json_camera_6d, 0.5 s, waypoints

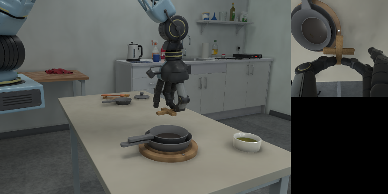R 104 42 871, 5 96 26, -37 -22 90, 10, tips 0 -20 158, 30 95 176, 0 14 161, -30 95 176. Camera 336, 1 -98 -22
{"arm": {"position": [0.104, 0.042, 0.871], "rotation": [-0.928, 0.140, -0.346, -0.370, -0.225, 0.901], "gripper": 0.010, "thumb": [0.000, -0.020, 0.158], "index": [0.030, 0.095, 0.176], "middle": [0.000, 0.014, 0.161], "ring": [-0.030, 0.095, 0.176]}}

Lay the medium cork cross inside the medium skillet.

{"arm": {"position": [0.099, 0.088, 0.784], "rotation": [-0.930, 0.140, -0.338, -0.362, -0.209, 0.909], "gripper": 0.000, "thumb": [0.000, -0.014, 0.155], "index": [0.030, 0.094, 0.176], "middle": [0.000, 0.005, 0.156], "ring": [-0.030, 0.095, 0.176]}}
